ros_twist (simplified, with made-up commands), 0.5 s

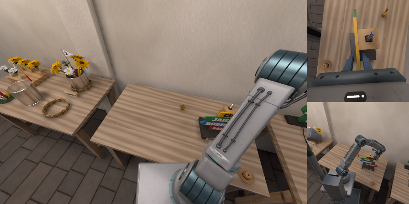R 400 -346 235, 5 38 -93, 99 -10 1, 26. Base. Camera 2 149 804, 66 0 -75, -1 -100 0

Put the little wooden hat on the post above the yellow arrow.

twist: {linear: {x: -0.071, y: -0.018, z: 0.092}, angular: {x: -0.32, y: 0.07, z: -0.52}}
gripper: {position: 0.047}
cmd_vel: {linear: {x: 0.000, y: 0.000}, angular: {z: 0.000}}
